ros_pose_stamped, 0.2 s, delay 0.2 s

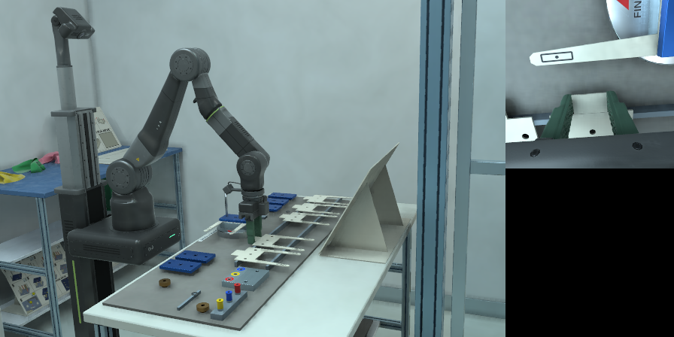R 524 -25 30, 0 -1 -100, 1 100 -1, 39. Base. Camera 1189 -1470 585, -41 89 -21, 91 41 -4
pose: {position: {x: 0.5238, y: -0.0252, z: 0.0305}, orientation: {x: 0.003, y: 1.000, z: -0.003, w: 0.000}}
gripper: {position: 0.0391}
base: {forward: 0.0000, left: 0.0000, turn_left: 0.000}

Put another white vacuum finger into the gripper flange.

pose: {position: {x: 0.5176, y: -0.0180, z: 0.0637}, orientation: {x: 0.049, y: 0.999, z: -0.001, w: -0.001}}
gripper: {position: 0.0012}
base: {forward: 0.0001, left: -0.0001, turn_left: 0.000}
